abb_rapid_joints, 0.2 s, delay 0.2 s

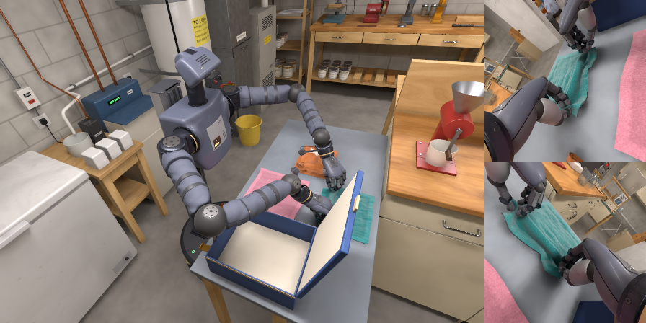R joints 82 38 -94 101 46 -56 57, 609 -102 40, 10 0 -99, 94 32 9, 0, tips 17 43 122, 21 53 124, 4 56 125, -12 51 122, -28 54 109. L joints 87 35 -100 92 71 -39 19, 613 71 40, 10 0 -100, -69 72 -7, 3, tips 14 -39 123, 21 -57 125, 4 -58 125, -13 -53 122, -28 -54 110. Torso joints 608. Base. Camera 659 -750 854, -38 66 -64, 90 43 -9
T_ROB_R: MoveAbsJ [82.0,38.3,-94.2,100.6,45.8,-56.0,57.2], vmax, fine, tool0;
T_ROB_R: g_MoveTo 0.0;
T_ROB_R: Set_thumb [16.6,43.4,122.2];
T_ROB_R: Set_index [21.2,53.3,123.9];
T_ROB_R: Set_middle [3.5,55.6,124.7];
T_ROB_R: Set_ring [-12.5,51.2,121.6];
T_ROB_R: Set_little [-28.0,53.8,109.4];
T_ROB_L: MoveAbsJ [87.4,35.4,-100.5,92.0,71.0,-39.3,18.9], vmax, fine, tool0;
T_ROB_L: g_MoveTo 2.9;
T_ROB_L: Set_thumb [14.0,-39.2,123.1];
T_ROB_L: Set_index [20.7,-56.6,125.1];
T_ROB_L: Set_middle [4.0,-57.6,124.9];
T_ROB_L: Set_ring [-12.6,-53.1,122.0];
T_ROB_L: Set_little [-27.6,-54.3,109.5];
Set_torso [608.3];
Set_base [0.0,0.0,0.0];

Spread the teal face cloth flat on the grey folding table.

T_ROB_R: MoveAbsJ [81.4,38.0,-94.9,100.3,47.9,-56.2,56.7], vmax, fine, tool0;
T_ROB_R: g_MoveTo 0.3;
T_ROB_R: Set_thumb [15.9,48.1,120.2];
T_ROB_R: Set_index [20.8,51.1,123.3];
T_ROB_R: Set_middle [3.8,54.2,124.0];
T_ROB_R: Set_little [-27.9,53.7,109.4];
T_ROB_L: MoveAbsJ [87.0,35.1,-102.0,91.8,73.1,-38.9,18.5], vmax, fine, tool0;
T_ROB_L: g_MoveTo 0.0;
T_ROB_L: Set_thumb [16.3,-47.3,120.3];
T_ROB_L: Set_index [20.7,-52.7,123.5];
T_ROB_L: Set_middle [4.1,-55.1,123.9];
T_ROB_L: Set_ring [-12.6,-53.0,122.0];
T_ROB_L: Set_little [-27.5,-54.3,109.5];
